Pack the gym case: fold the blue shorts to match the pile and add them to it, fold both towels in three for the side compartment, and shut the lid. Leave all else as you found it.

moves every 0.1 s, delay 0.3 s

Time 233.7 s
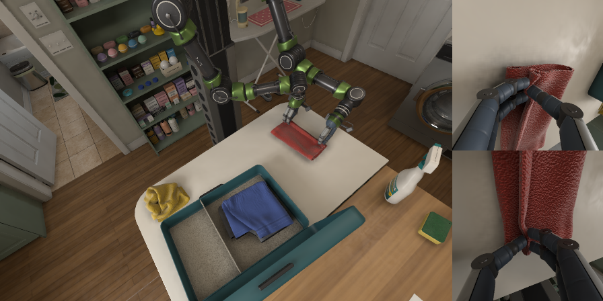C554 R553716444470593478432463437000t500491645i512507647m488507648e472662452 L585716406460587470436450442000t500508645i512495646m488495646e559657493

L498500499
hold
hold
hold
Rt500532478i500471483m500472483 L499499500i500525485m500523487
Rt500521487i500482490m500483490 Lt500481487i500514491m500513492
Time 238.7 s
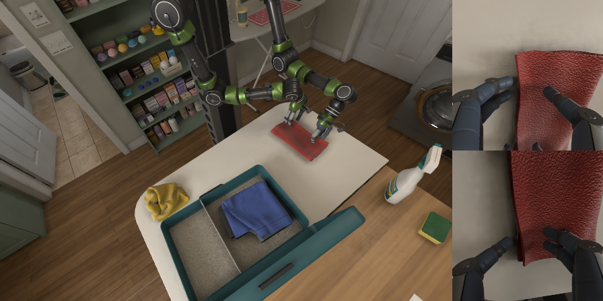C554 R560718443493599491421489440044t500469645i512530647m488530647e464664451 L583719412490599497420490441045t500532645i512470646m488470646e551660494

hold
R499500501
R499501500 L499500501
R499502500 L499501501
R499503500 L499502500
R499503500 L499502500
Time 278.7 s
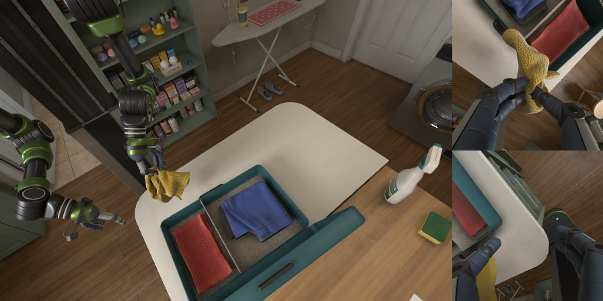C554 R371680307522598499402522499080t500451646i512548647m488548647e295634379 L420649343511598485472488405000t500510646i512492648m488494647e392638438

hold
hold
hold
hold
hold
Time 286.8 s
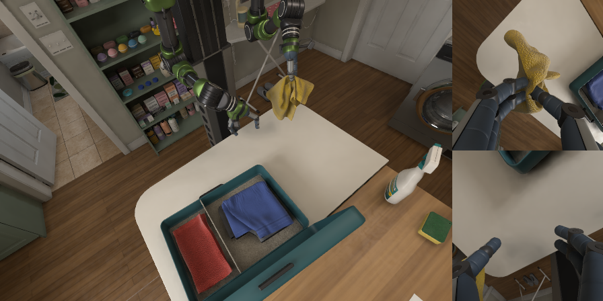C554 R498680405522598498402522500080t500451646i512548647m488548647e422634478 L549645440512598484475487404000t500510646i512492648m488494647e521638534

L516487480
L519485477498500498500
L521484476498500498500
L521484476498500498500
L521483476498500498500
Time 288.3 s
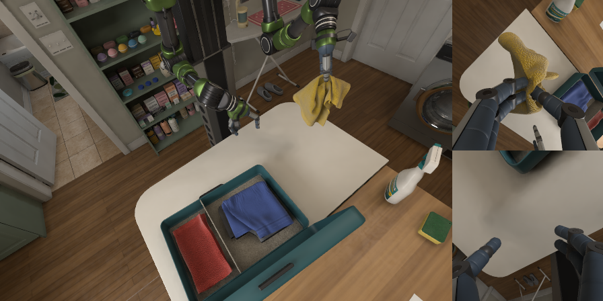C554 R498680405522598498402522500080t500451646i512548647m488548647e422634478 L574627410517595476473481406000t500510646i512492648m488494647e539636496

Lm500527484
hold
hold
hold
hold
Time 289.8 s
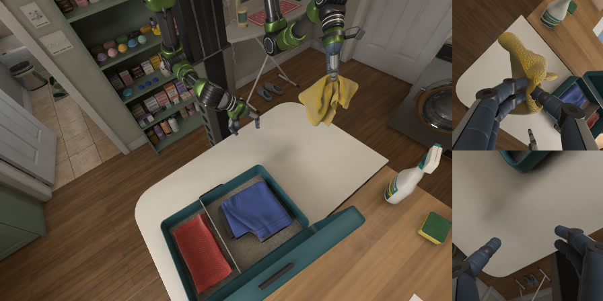C554 R498680405522598498402522500080t500451646i512548647m488548647e422634479 L576625408518595475473480406000t500510646i512492648m488494647e541635493

hold
hold
hold
hold
hold
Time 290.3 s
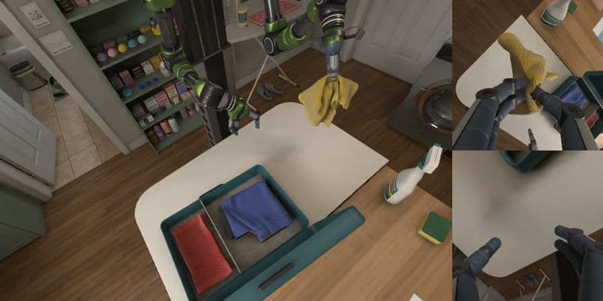C554 R498680405522598498402522500080t500451646i512548647m488548647e422634479 L576625408518595475473480406000t500510646i512492648m488494647e541635493

hold
hold
hold
hold
hold
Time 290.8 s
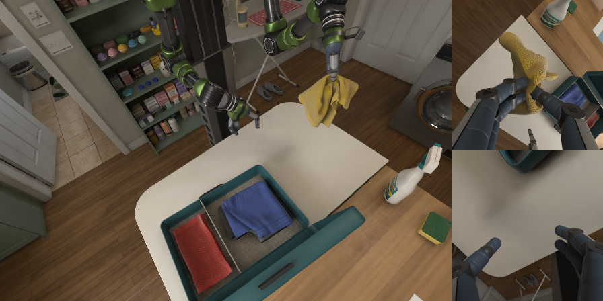C554 R498680405522598498402522500080t500451646i512548647m488548647e422634479 L576625408518595475473480406000t500510646i512492648m488494647e541635493

hold
hold
hold
hold
hold
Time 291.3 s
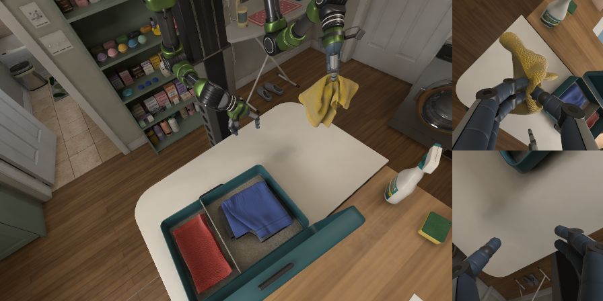C554 R498680405522598498402522500080t500451646i512548647m488548647e422634479 L576625408518595475473480406000t500510646i512492648m488494647e541635493

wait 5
R501499499501501500500t500505500i500495500m500495500 L499499501500501500500
R502498497503501501500t500510500 L499499501500502499500
R505498494505502502500t500505500i500495500m500495500 L499499502501503499500
R507497492507502502500t500505500i500495500m500495500 L499499502501505498500
R510496489509503503500t500503500i500495500m500495500 L499499502501506498500
R511495488510504503500i500498500m500498500 L499499502500507497500
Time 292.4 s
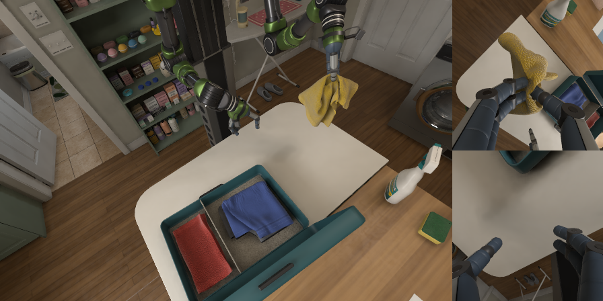C554 R498680404521598500402521501070t500457646i512544647m488544647e423635476 L576625408518595474472480406000t500510646i512492648m488494647e541635493

R513495487511504504500t500512498i500492499m500492499 L499498503500507497500
R514495487511504504500t500504500i500497500m500497500 L499498503500508497500
R515495487511504503500t500499500i500499500m500499500 L498498504501508497500
R516496487511504503500 L499499503501508497500
R517496487511504503500 L499499503501508498500
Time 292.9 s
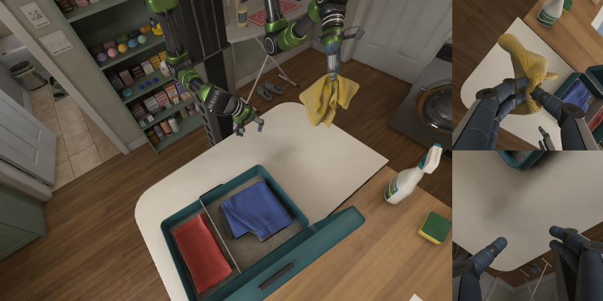C554 R503678399517598514402516509056t500465645i512538646m488538646e431638464 L576625408519594474462482409000t500510646i512492648m488494647e541635493

R517496487511504504500 L499498503501508498500
R518496487511504504500 L499498504501508497500
R518496487511504503500 L498498504501508497500
R518496488511504503500 L498498503501507497500
R519496488510505503500 L498498503501508497500
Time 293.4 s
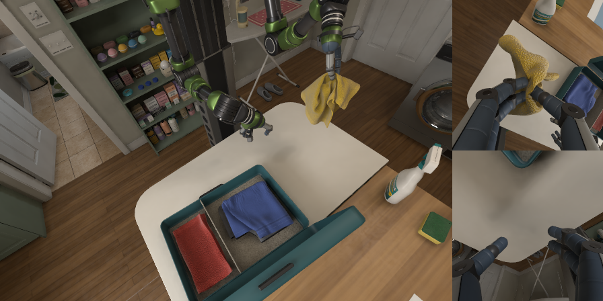C554 R511676392513594531402508518060t500461645i512538646m488538647e440640450 L576624409520594472449486415000t500510646i512492648m488494647e542635493

R519497488510505502500 L499498503501508497500
R520497487510505501500 L499499504501509497500
R521497488510506499500 L499499504501509496500
R523496489510507498500 L498498504501510496500
R525497491509507497500 L498498504500510496500
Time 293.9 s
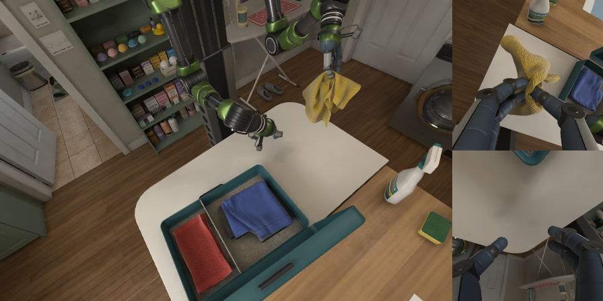C554 R519675387513589544403501525060t500461645i512538646m488538647e448638438 L575624410521594471440489421000t500510645i512492648m488494647e543635492

R527497491509507496500 L498498504500510495500
R529497492509507496500 L499498504501510495500
R531497493509507496500 L499498504501511495500
R532498494509507496500 L499498504501511495500
R533498494509507496500 L499498504501511496500
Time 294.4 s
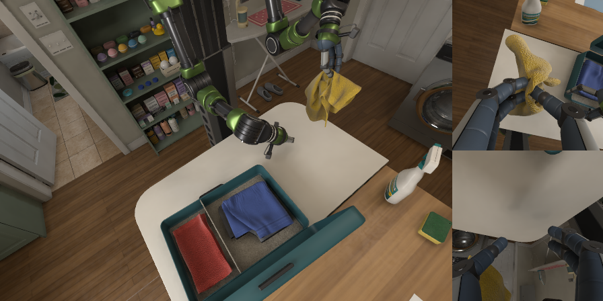C554 R530674382521581555406500534060t500461645i512538646m488538647e454636429 L575623411523592469428494430000t500510645i512492648m488494647e543635492

R531498494508507497500 L498498503501509496500t500467478
R528497495507506497500 L498498503501508496500
R522498497506505497500 L498498503501506497500
R516498498504504498500 L499498503501505498500
R508499500 L499498502500503499500
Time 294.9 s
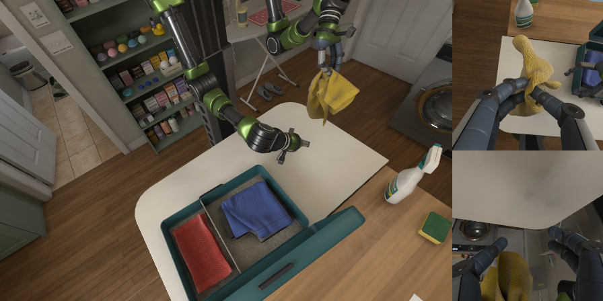C554 R544673379531571563410500544060t500461645i512538646m488538647e461632421 L575623412524591467418500442000t500510645i512492648m488494647e544634492

hold
hold
hold
hold
hold
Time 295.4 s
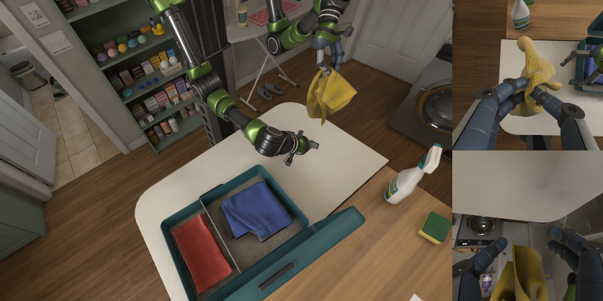C554 R550673378535567565412500548060t500461645i512538646m488538647e463631420 L575622413525591466415503447000t500510645i512492648m488494647e544634492

hold
hold
hold
hold
hold
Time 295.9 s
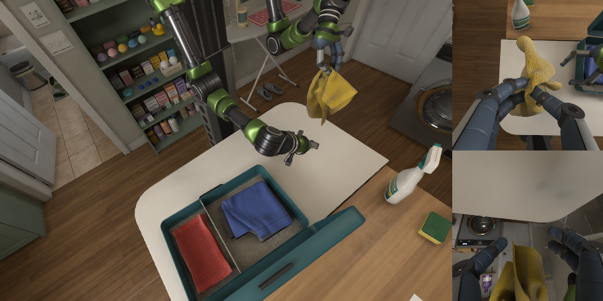C554 R550673378535567565412500548060t500461645i512538646m488538647e463631420 L575622413525591466415503447000t500510645i512492648m488494647e544634492

hold
hold
hold
hold
R502500503501500499500t500502500i500498500m500498500
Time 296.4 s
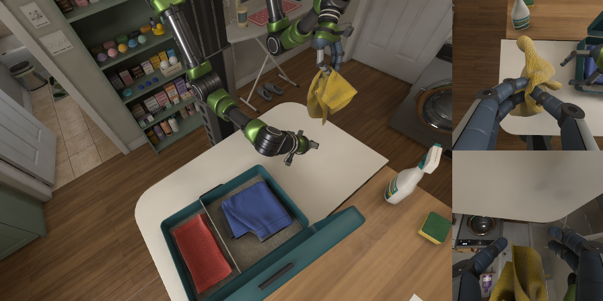C554 R550673378535567565412500548060t500461645i512538646m488538647e463631420 L575622413525591466415503447000t500510645i512492648m488494647e544634492

R505500505t500510500i500490500m500490500
R510500508t500504500i500497500m500497500
R513500510t500515497i500488498m500488498
R516501512501501500500t500505500i500495500m500495500
R518502513501501499500t500505500
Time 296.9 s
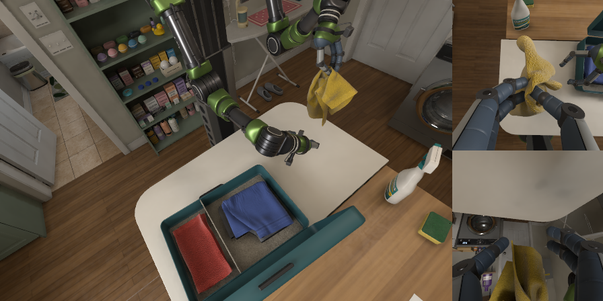C554 R552673380535567566412500548049t500467646i512533647m488533647e464631420 L575622413525591466415503447000t500510645i512492648m488494647e544634492

R520502515t500503500i500498500m500498500
R520502515501501499500t500515495i500488497m500488497
R519501515501501499500t500504499i500497499m500497499
R519501515502501499500t500496501i500501501m500501501
R519501516t500491503i500505502m500505502
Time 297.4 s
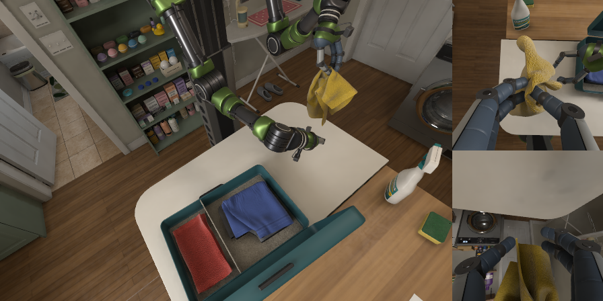C554 R560674384536565566412500548032t500477644i512525646m488525646e467630421 L575622413525591466415503447000t500510645i512492648m488494647e544634492

R518501516
R517501518501500499500
R515501519
R513501519
R511501517
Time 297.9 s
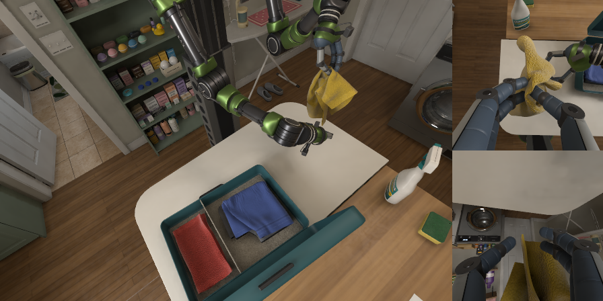C554 R570675392538563568413500549035t500473645i512526647m488526647e470629422 L575622413525591466415503447000t500510645i512492648m488494647e544634492

R508501514
R506500510
R502500506
R501499503501500499500
hold
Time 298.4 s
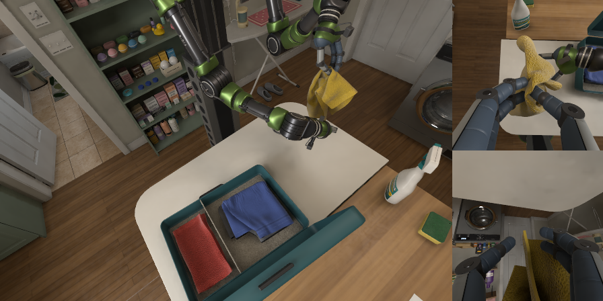C554 R574675398538563568413500549036t500473645i512526647m488526647e472629424 L575622413525591466415503447000t500510645i512492648m488494647e544634492

R499499501
hold
Rt500504500i500496500m500496500
Ri500495500m500495500
Rt500505500
Rt500504500i500495500m500495500
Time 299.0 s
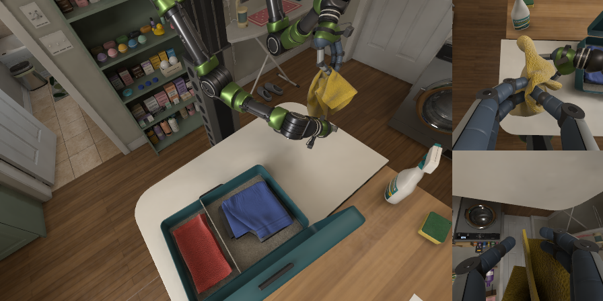C554 R575675398538562568413500549036t500473645i512526647m488526647e472630424 L575622413525591466415503447000t500510645i512492648m488494647e544634492

Rt500504500i500495500m500495500
Rt500504500i500495500m500495500
Rt500504500i500495500m500495500
Rt500504500i500495500m500495500
Rt500504500i500495500m500495500
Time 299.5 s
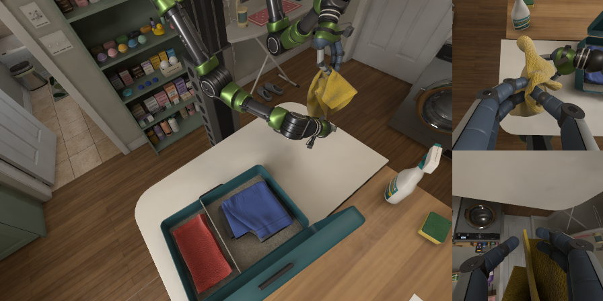C554 R575675398538562568413500549022t500480645i512519647m488519647e472630424 L575622413525591466415503447000t500510645i512492648m488494647e544634492

Rt500504500i500495500m500495500
Rt500504500i500495500m500495500
Rt500504500i500495500m500495500
Rt500504500i500495500m500495500
Rt500504500i500495500m500495500
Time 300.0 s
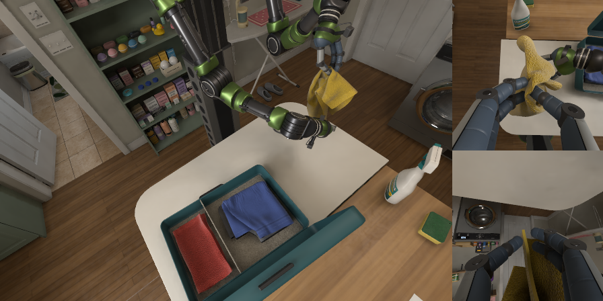C554 R575675398538562568413500549009t500486645i512512647m488512647e472630424 L575622413525591466415503447000t500510645i512492648m488494647e544634492

Rt500504500i500495500m500495500
Rt500505500i500495500m500495500
Rt500505500i500495500m500494500
Rt500505500i500496500
Rt500506500
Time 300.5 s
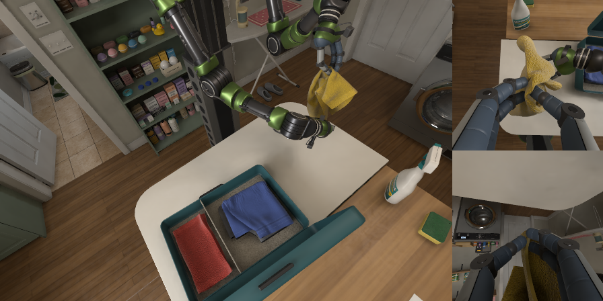C554 R575675398538562568413500549000t500491646i512504647m488506647e472630424 L575622413525591466415503447000t500510645i512492648m488494647e544634492

Rt500504499i500498499m500495498
Rt500516491i500488494m500484492
Rt500528482i500479488m500475486
Rt500535475i500473483m500469481
Rt500532477
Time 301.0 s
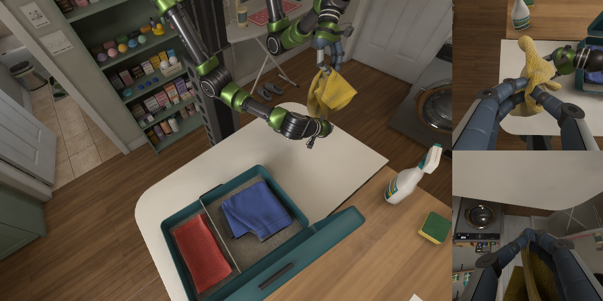C554 R575675398538562568413500549000t500493647i512502647m488505649e472630424 L575622413525591466415503447000t500510645i512492648m488494647e544634492

hold
Ri500480487
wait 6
Rt500529479
hold
hold
R496497498499500501500 L499500501
R491495495498499501500 L500501502500499500500
R486491491497499501500 L500502502500499501500
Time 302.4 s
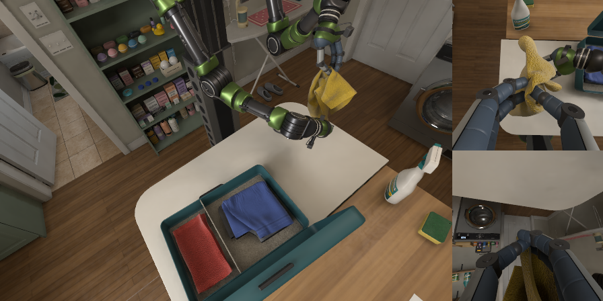C554 R575675398538562568413500549000t500497644i512494644m488504648e472630424 L575622413525591466415503447000t500510645i512492648m488494647e544634492

R481488488496498502500 L500503502501498501500
R477485484495497502500 L501504502501497502500
R474483482495496503500 L501505502501497502500
R474482482494496503500 L502505503500497502500
R476481483494496503500 L501505503500497502500
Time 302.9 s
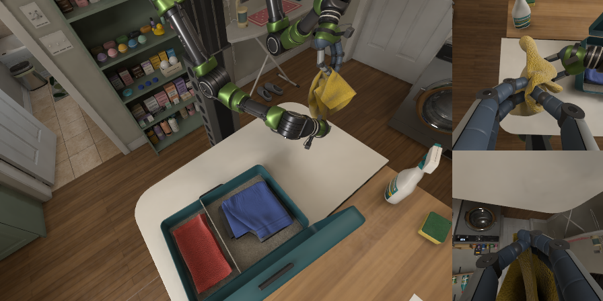C554 R569672394535566566412500547000t500497644i512494644m488504648e469630424 L575624413524591467417502445000t500510645i512492648m488494647e544634492

R478481486494496503500 L502506503500497502500
R480481488494496503500 L502506503501496502500
R483481490493497502500 L502506503501496502500
R485480492492499500500 L501506503501497502500
R486480494490500498500 L501506503501497503500
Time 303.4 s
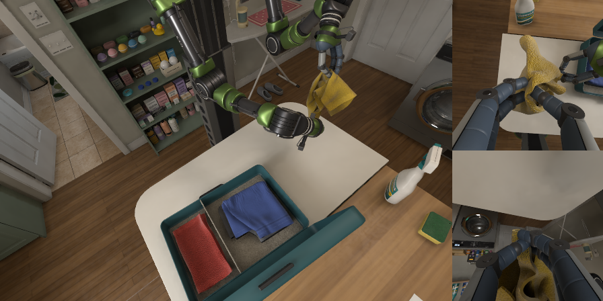C554 R557663386528574561409500541000t500498644i512494644m488504648e467631423 L577627414523592469420500440000t500510645i512492648m488494647e543635494

R486480496489501497500 L501506504501497503500
R485481498489501496500 L501506505502497503500
R485481499489501496500 L501507505502497502500
R485481500489501496500 L501507505502497502500
R486480501489501496500 L501507505501497502500
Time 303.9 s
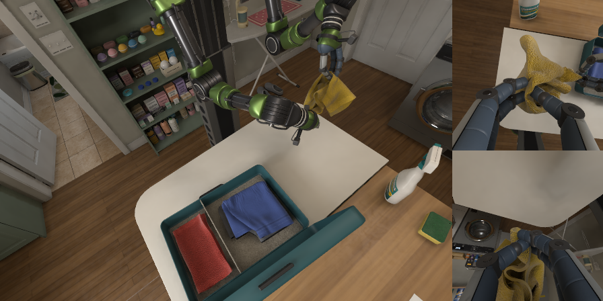C554 R551655383531582548409510541000t500498644i512494644m488504648e463633425 L577630416520594473423498436000t500510645i512492648m488494647e543635495

R486480502489501496500 L501507505501497503500
R487480503488501496500 L501507505501497503500
R488480504488501496500 L501508505502497503500
R489479505489501496500 L500508504502497502500
R491478505489502496500 L500508504502497502500
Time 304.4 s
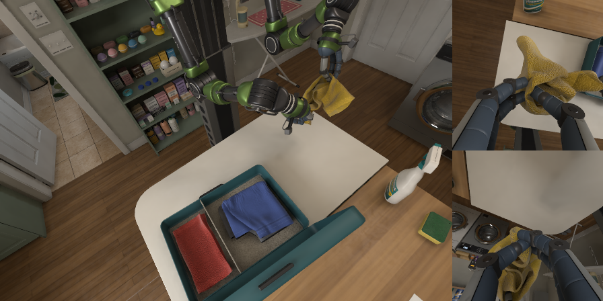C554 R545647383536587533411522540000t500498644i512494644m488504648e457636431 L578634417518595476426496433000t500510645i512492648m488494647e542636497

R492477505489502497500 L499508503502496502500
R494477506488501498500 L498509503502496504500
R495476507488500500500 L498510502501495505500
R496475507488500501500 L497510501501495506500
R497473507488500502500 L496511500502495506500
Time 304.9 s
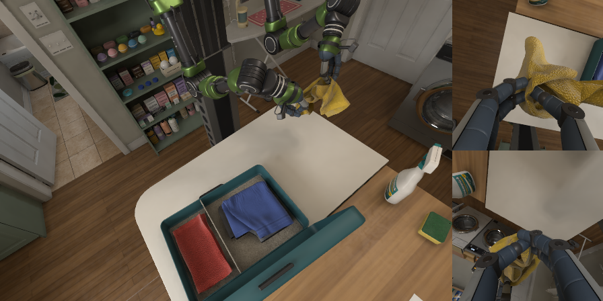C554 R542637385541590516413533537000t500498644i512494644m488504648e453637436 L578638419515597480430496429000t500510645i512492648m488494647e542636498

R497472507488500502500 L495512499502495506500
R498472507489499503500 L494512499502494506500
R498473507490499503500 L493511499501495506500
R499475507491500502500 L493510498501495505500
R499480506492500501500 L495508498501497504500
